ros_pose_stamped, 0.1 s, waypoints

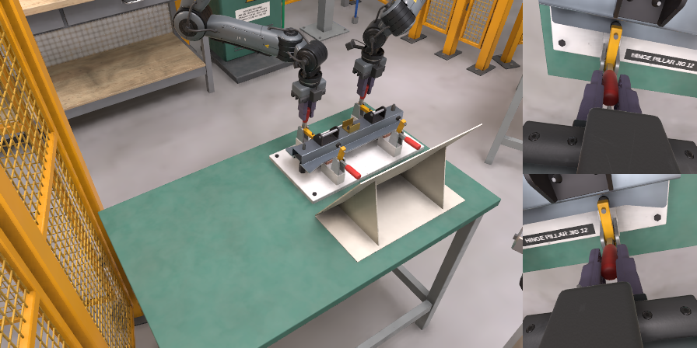R 201 -110 166, -5 1 -100, -15 -99 0, 18. L 237 127 166, -6 1 -100, -16 -99 0, 18. Base. Camera 981 -934 986, -56 46 -69, 65 76 -2
right_pose: {position: {x: 0.2007, y: -0.1099, z: 0.1661}, orientation: {x: -0.997, y: 0.074, z: 0.027, w: 0.002}}
right_gripper: {position: 0.0185}
left_pose: {position: {x: 0.2369, y: 0.1271, z: 0.1665}, orientation: {x: -0.996, y: 0.079, z: 0.031, w: 0.001}}
left_gripper: {position: 0.0184}
base: {forward: 0.0000, left: 0.0000, turn_left: 0.000}

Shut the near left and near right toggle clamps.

right_pose: {position: {x: 0.2145, y: -0.1120, z: 0.1690}, orientation: {x: -0.997, y: 0.076, z: 0.001, w: 0.002}}
right_gripper: {position: 0.0086}
left_pose: {position: {x: 0.2504, y: 0.1245, z: 0.1693}, orientation: {x: -0.997, y: 0.075, z: -0.003, w: 0.000}}
left_gripper: {position: 0.0083}
base: {forward: 0.0006, left: 0.0000, turn_left: 0.000}
